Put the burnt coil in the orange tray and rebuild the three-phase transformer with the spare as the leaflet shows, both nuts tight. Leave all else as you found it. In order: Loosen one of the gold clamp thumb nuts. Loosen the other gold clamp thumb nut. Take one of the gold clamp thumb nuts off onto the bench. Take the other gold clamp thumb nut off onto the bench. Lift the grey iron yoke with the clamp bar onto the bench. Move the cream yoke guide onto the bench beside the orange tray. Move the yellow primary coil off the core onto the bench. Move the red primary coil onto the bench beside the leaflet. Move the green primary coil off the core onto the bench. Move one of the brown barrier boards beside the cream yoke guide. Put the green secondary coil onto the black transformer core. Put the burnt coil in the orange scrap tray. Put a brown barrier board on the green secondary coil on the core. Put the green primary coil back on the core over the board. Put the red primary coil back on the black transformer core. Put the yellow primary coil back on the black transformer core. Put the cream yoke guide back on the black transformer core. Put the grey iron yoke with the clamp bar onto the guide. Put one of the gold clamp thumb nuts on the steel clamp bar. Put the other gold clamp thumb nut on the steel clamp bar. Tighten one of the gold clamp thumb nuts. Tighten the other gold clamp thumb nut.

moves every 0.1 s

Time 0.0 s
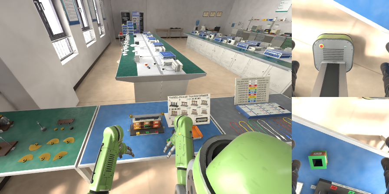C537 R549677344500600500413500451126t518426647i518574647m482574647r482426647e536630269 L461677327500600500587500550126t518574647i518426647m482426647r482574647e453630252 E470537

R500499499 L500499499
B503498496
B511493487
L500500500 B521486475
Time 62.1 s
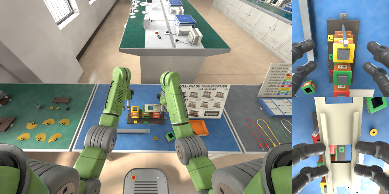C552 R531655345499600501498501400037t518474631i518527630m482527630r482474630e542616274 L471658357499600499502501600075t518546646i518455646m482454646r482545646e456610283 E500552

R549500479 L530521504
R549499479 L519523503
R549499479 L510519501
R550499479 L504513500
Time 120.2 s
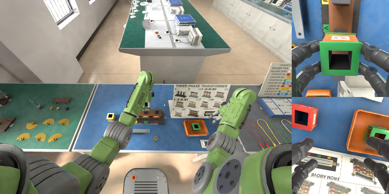C552 R628676334499600500402499478075t518454647i518545647m482545646r482455646e576618276 L500665358500600500501500600045t518530646i518469646m482469646r482530646e469618289 E500552

R545526491501514498500
R543526491501513498500
R535523493500511499500e524489508
R527518495501509499500e520487507
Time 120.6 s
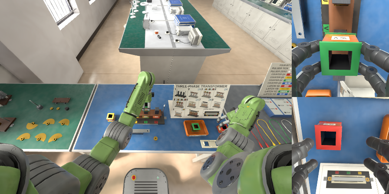C552 R645688331499600499400499497075t518454647i518546647m482545646r482455646e587618279 L500665358500600500501500600045t518530646i518469646m482469646r482530646e469619289 E500552

R518512496501506498500e514494505
R510508497501504498500
R505503498501502499500
R503502498
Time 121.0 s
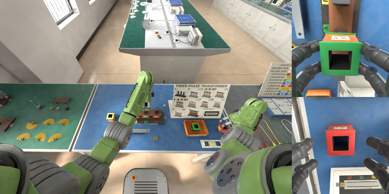C552 R650691330500600500400500502075t518454647i518546647m482545646r482455646e592615280 L500665358500600500501500600045t518530646i518469646m482469646r482530646e469618289 E500552

hold
hold
hold
hold
L498498498
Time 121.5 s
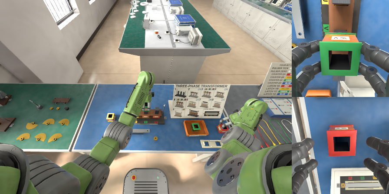C552 R650691330500600500400500502075t518454647i518546647m482545646r482455646e592615280 L500665358500600500501500600045t518530646i518469646m482469646r482530646e469618289 E500552

R497498499 L497499498
hold
L498498499
hold
hold
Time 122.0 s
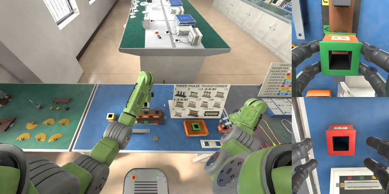C552 R650691330500600500400500502075t518454647i518546647m482545646r482455646e592615280 L500665358500600500501500600045t518530646i518469646m482469646r482530646e469618289 E500552

R498508499 L499499499
R497519500t500503498i500497498m500497497r500503497 L499501498
R498525500t500505496i500495496m500495495r500505495 L499504498
R499526499t500505494i500494494m500494493r500506493 L499506499
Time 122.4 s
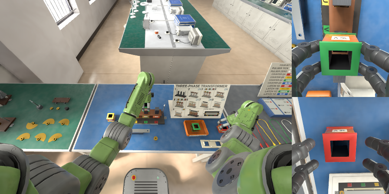C552 R650699331500600500400500502069t518457645i518542645m482542644r482458644e593616281 L500666358500600500501500600045t518530646i518469646m482469646r482530646e469619289 E500552

R499522499t500505493i500495493m500495493r500505493 L499505499
R498515499t500505493i500496493m500496493r500504493 L499504499
R498509498i500496493m500496493r500504493
R499505498t500503496i500496493m500496493r500505493
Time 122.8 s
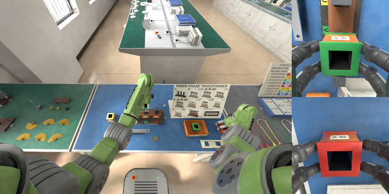C552 R649707330500600500400500502056t518464637i518536636m482535635r482465635e594617282 L499669358500600500501500600045t518530646i518469646m482469646r482530646e469620288 E500552

Ri500496494m500495495r500505495
Rt500502497i500495497m500495498r500505498
Rt500502497i500495499m500500499r500500501
Rt500503497i500501500
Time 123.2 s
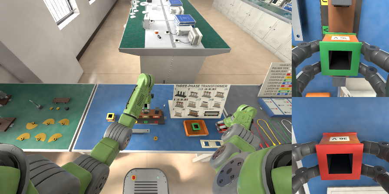C552 R650707330500600500400500502050t518466633i518532631m482532631r482468631e595617283 L499668358500600500501500600045t518530646i518469646m482469646r482530646e469620288 E500552

Rt500504498i500501500
Rt500504501i500494498m500492498r500508497
R498496499t500508499i500484494m500485495r500516494 L499501499
R497485499t500512497i500478491m500479492r500521491 L499511499
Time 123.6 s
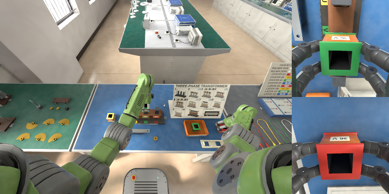C552 R649707330500600500400500502046t518468633i518531631m482531630r482468632e594617283 L499669358500600500501500600045t518530646i518469646m482469646r482530646e469620288 E500552

R496472499500499500500 L499520498
R491458500500497500500t500513496i500481492m500482493 L498522498
R484449502500495500500 L498520498t500484496i500523493m500523494r500478494
R479446503500493500500m500483494 L499514498t500495499i500508499m500508499r500492499
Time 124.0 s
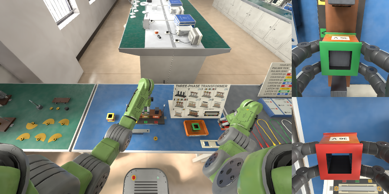C552 R646692331500600501400501497045t518469633i518530631m482529630r482468631e588618279 L499679358500600500501500600045t518530646i518469646m482469646r482530646e468624287 E500552

R476448503499492500500 L499508498t500501500i500499500m500499500r500501500
R473450504499491501500 Lt500501500i500499500m500499500r500501500
R470452505499490501500 Lt500502500i500499500m500499500r500502500
R467454507499489501500e485482501 Lt500502500i500498500m500498500r500502500e500501501
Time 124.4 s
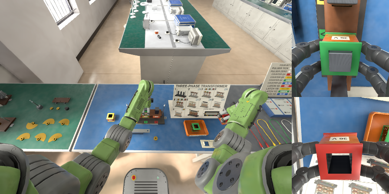C552 R635671333501600501401501484045t518469633i518530631m482529630r482469631e581614277 L500681358500600500501500600050t518533646i518467647m482467647r482532647e468624288 E500552

R464457507499488501500e485480501 L498498499t500505500i500495500m500495500r500506500e500502501
R461461507499487501500 L493489499t500511500i500489500m500489500r500512500
R457466508499486501500 L486480498t500511500i500489500m500489500r500512500
R452472509500484501500 L473479497r500508500
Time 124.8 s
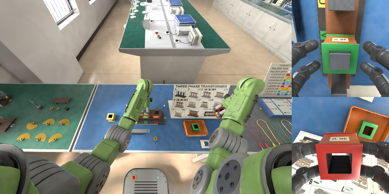C552 R619655337501600500406501466045t518469633i518530631m482529630r482469631e573608276 L497677358500600500501500600068t518542646i518458647m482458647r482542647e467625287 E500552

R448481509500482501500 L461484498
R446490509499482501500 L453492498
R445495510499481501500 L449497498
R445498510500481500500 L448503497
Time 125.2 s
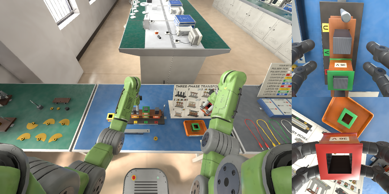C552 R597651342500600500419500442045t518469633i518530631m482529630r482469631e564606275 L478673358501600500501500600074t518545646i518455647m482455647r482545647e459626284 E500552

R446498510500482500500 L449507498
R446498510500482501500 L450510498
R446498510500481501500 L451514497
R446499509500481501500 L452517497
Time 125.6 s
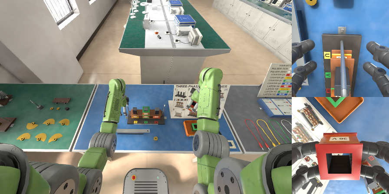C552 R574651347501600500438500421045t518469633i518530631m482529630r482469631e556607274 L457678358501600500501500600074t518545646i518455647m482455647r482545647e452628281 E500552

R446499509500482501500 L453518497
R447498509500482501500 L454520498
R447498510500482501500 L456521498
R447498510500482501500 L465517497
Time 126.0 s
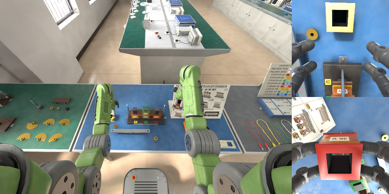C552 R553651351501600499459500409045t518469633i518530631m482529630r482469631e549606277 L439686357501600500501500600074t518545646i518455647m482455647r482545647e445631281 E500552

R447498510501482500500 L474513498
R449499509501482501500 L483509498
R453501508500483501500 L489505498
R465512506500487501500 L493502499
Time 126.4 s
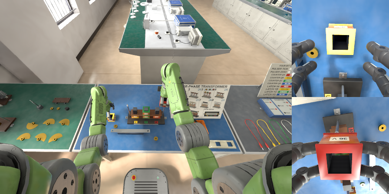C552 R528651357501600499488499401045t518469633i518530631m482529630r482469631e541605283 L428691357501600500501500600074t518545646i518455647m482455647r482545647e442631281 E500552

R477524503501492501500 L496502499
R489531501501496501500
R497530500
R501523499
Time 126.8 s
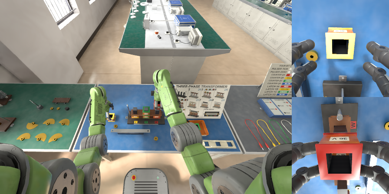C552 R521664358500600499497499400045t518469633i518530631m482529630r482469631e538611284 L427692357500600500501500600074t518545646i518455647m482455647r482545647e442632280 E500552

R502515499
R502508499
R502504499501500500500
hold
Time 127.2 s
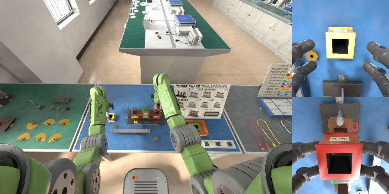C552 R521669358500600500497500400045t518469633i518530631m482529630r482469631e539614283 L427692357500600500501500600074t518545646i518455647m482455647r482545647e442632280 E500552

hold
hold
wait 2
R502499498 L502499499
hold
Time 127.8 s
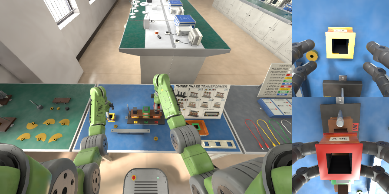C552 R522669358500600500497500400045t518469633i518530631m482529630r482469631e539614283 L427692357500600500501500600074t518545646i518455647m482455647r482545647e442632281 E500552

hold
Rt500513495i500482493m500483495r500520493 L501498499
hold
Re500504503 L501500499t500497500i500502500m500502500r500498500e500506502
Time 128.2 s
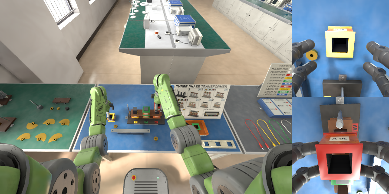C552 R522669358500600500497500400045t518469633i518530631m482530630r482469632e539614283 L428692357500600500501500600074t518545646i518455647m482455647r482545647e442631281 E500552

R501499499 L501511499t500495500i500505500m500505500r500495500
R501500498500499500500 L500522498t500495500
R501502498 L500524499t500495500i500505500m500505500r500495500
R501506498 L501522498t500495500i500505500m500505500r500495500
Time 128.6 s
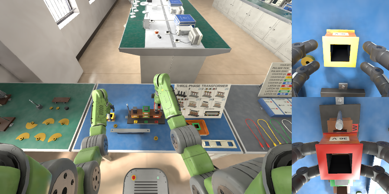C552 R522669358500600500498500400045t518469633i518530631m482530630r482469632e539614283 L428699357500600500501500600063t518539646i518460647m482460647r482540647e442633281 E500552

R501506499 L501515499t500495500i500505500m500505500r500495500
R501505499501500500500 L500509498t500495500i500505500m500505500r500495500
R501503499 L500504499t500495500i500505500m500505500r500495500
Lt500495500i500505500m500505500r500495500
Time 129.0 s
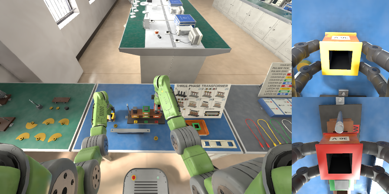C552 R522671358500600500498500400045t518469633i518530631m482530630r482469632e539616282 L428703357500600500501500600051t518533646i518466647m482465647r482534647e442634281 E500552

Lt500495500i500505500m500505500r500495500
Lt500501500i500505500m500505500r500494500
Li500501500m500501500r500498500
Lt500492499i500511498m500511498r500489498
R501499499 L501497499t500483496i500522494m500522494r500477493
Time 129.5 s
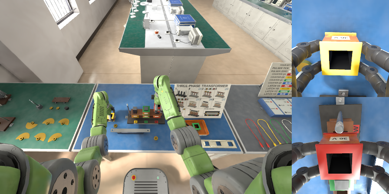C552 R522671358500600501498501400045t518469633i518530631m482530630r482469632e539616282 L428703357500600500501500600047t518531647i518468647m482469647r482531647e442634281 E500552

R501509499 L501488499t500477493i500531489m500531489r500468488
R501520499 L501475499i500531489m500531489
R501523499 L501462499r500470489
R501520499t500511496i500485495m500485495r500516494 L501452499
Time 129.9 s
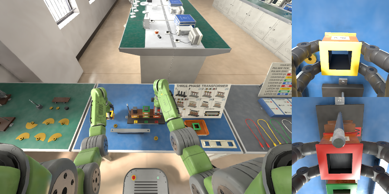C552 R522680358500600500498500400045t518469633i518530631m482530630r482469632e539619282 L428691357500600501501499600045t518530646i518469646m482469646r482530646e443633280 E500552

R501514499t500504499i500494499m500494499r500506499 L501447499
R501509499t500499501i500499500m500499500r500500501 L501446500
R501504499i500501500m500501500r500499503 L503447500
Rt500498503i500501499m500501500r500498503 L507448500
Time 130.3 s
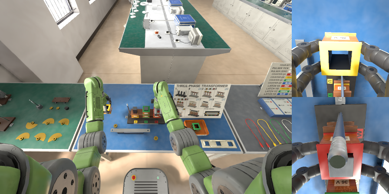C552 R522683358500600501498501400049t518468634i518532632m482532631r482467634e539621282 L428669357500600501501499600045t518530646i518469646m482469646r482530646e442626282 E500552

Rt500497504i500501500m500501501r500498504 L516452500
R501499499t500495507i500505506m500505507r500495507 L525455501
R502489498t500491511i500514517m500514517r500490512 L534460500
R504476498t500491509i500513515r500490509 L540466500
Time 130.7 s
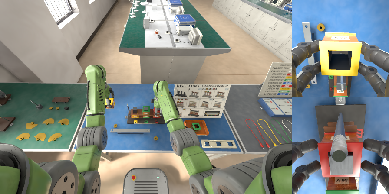C552 R523680358500600501498501400067t518460644i518543643m482543643r482458644e539620282 L440651357500600501501499600045t518530646i518469646m482469646r482530646e445616284 E500552

R510462497i500507508m500507508 L546475500
R516454496t500501499i500495496m500495496r500503496 L549483500
R524457494t500489500i500489488m500490489r500510488 L551491501
R532465493t500493500i500489486m500489486r500507491 L551496501
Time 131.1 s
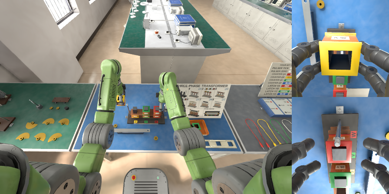C552 R531662357500600502498502400070t518452646i518537639m482538640r482463639e542614281 L461646358500600500501500600045t518530646i518469646m482469646r482530646e453611286 E500552

R542480491t500500501i500496493m500496493r500504493 L550498501
R549493488t500511494i500498496m500497495r500502495 L546501501
R551499485t500513489m500499498 L535515500
R551499484t500511488 L521529499
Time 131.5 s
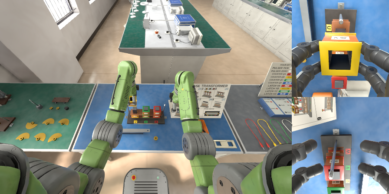C552 R551659351500600501498501400055t518462639i518534633m482533633r482466633e548612275 L478651358499600500501500600045t518530646i518469646m482469646r482530646e460613288 E500552

R550500483t500505493e515495489 L508533499
R549501482t500503496r500501500 L501528499501501499500
R548504480499500499500t500501503i500494499m500494499r500506499 L498520498
R547508479t500499502i500500499m500501500r500500501 L498512498
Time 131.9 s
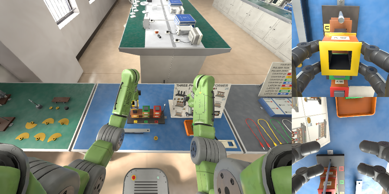C552 R573660343500600501498501400049t518466636i518531632m482531632r482469632e554610270 L480661358500600500502500600045t518530646i518469646m482469646r482530646e461622287 E500552

R546513478t500501499i500499500m500499500r500501500 L499507499
R544516477t500501496i500503500m500503500r500497500 L499503499
R543519476r500498500
R541521476 L499499499
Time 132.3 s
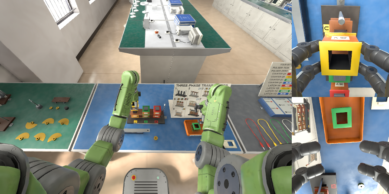C552 R592667334499600500498500400050t518467633i518533632m482533632r482467632e558613265 L479663359500600500502500600045t518530646i518469646m482469646r482530646e461624287 E500552

R540522475 L499499499
R538524474
R536526474
R536527474
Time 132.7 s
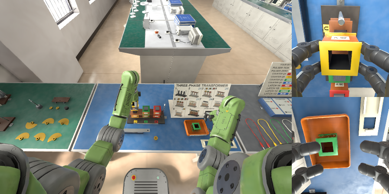C552 R609679323499600500498500400051t518467632i518534632m482534632r482467633e562617261 L479663359500600500502500600045t518530646i518469646m482469646r482530646e461624287 E500552

R535528473
R534528473
R532529472
R530529472
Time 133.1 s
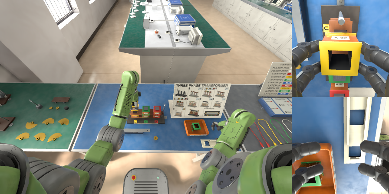C552 R624692311499600500498500400051t518467632i518534632m482534632r482467633e566621259 L479663359500600500502500600045t518530646i518469646m482469646r482530646e460624287 E500552

R525525476
R519520481
R512513487
R507508492
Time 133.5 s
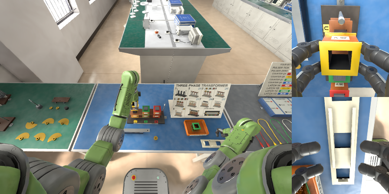C552 R631699304499600500498500400051t518467632i518534632m482534632r482467633e570624258 L479663359500600500502500600045t518530646i518469646m482469646r482530646e460624287 E500552

R504505495
R502503496
hold
hold
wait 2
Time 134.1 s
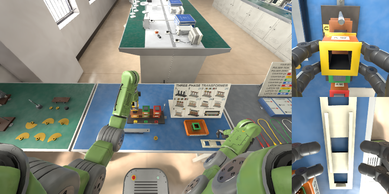C552 R632701303500600500498500400051t518467632i518534632m482534632r482467633e571625258 L479663359500600500502500600045t518530646i518469646m482469646r482530646e460624287 E500552

hold
R498499499 L498499499
hold
L498498498r500471490
R499498499
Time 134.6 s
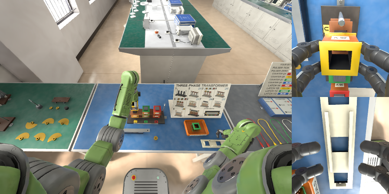C552 R632701303500600500498500400051t518467632i518534632m482534632r482467633e570625258 L479663359500600500502500600045t518530646i518469646m482469646r482530646e460624287 E500552

hold
R499500499 Lt501478493i500533488m500532488r500469489
R499509499 L499499500i500534487m500534487
R498518500t500502498i500497498m500497498r500502498 L499501500t500477492r500468488
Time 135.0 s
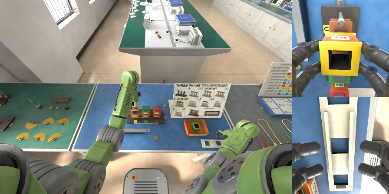C552 R632704303500600500498500400051t518467632i518534632m482534632r482467633e571625258 L479664359500600500502500600045t519530646i518469646m482469646r482530646e460624287 E500552

R498520500t500505498i500495498m500495498r500505498 L499504499
R499517499i500495499m500495499 L499506499
R499512498500500500500i500495500m500495500r500504500 L499505499500500500500
R499507498t500502500i500495500m500495500r500505500 L498504498
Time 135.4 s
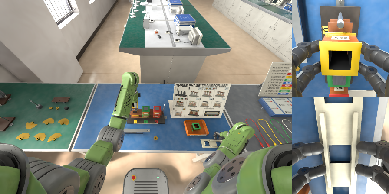C552 R632711303500600500498500400041t518471630i518528631m482528631r482471631e572627259 L479666359500600500502500600045t518530646i518469646m482469646r482530646e460625287 E500552

R500503499t500502500i500495500m500495500r500502500 L499503498
Rt500506499i500493498m500493498r500507498
Rt500511497i500485494m500485494r500515494
R499502499t500516493i500479489m500479489r500522489
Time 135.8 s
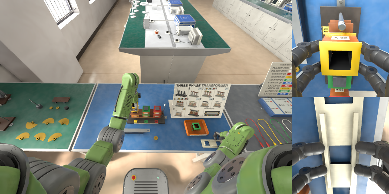C552 R632711304500600500498500400038t518473631i518527630m482527630r482473630e573628260 L479667359500600500502500600045t518530646i518469646m482469646r482530646e461626287 E500552

hold
Rr500519491
R499500498i500479491m500479491 L499499499
R499490498 L499509499
R499477498 L500520499
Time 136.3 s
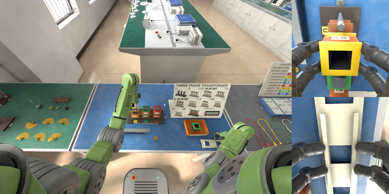C552 R632710303500600500498500400037t518473631i518527630m482527630r482474630e571627259 L479669359500600500502500600045t518530646i518469646m482469646r482530646e460627287 E500552

R497461501 L499522498
R492451502 L498520498t500481494i500528491m500528491r500474492
R487447503 L499515498t500493498i500511498m500511498r500490498
R483448505 L499508499t500501500i500499500m500499500r500501500
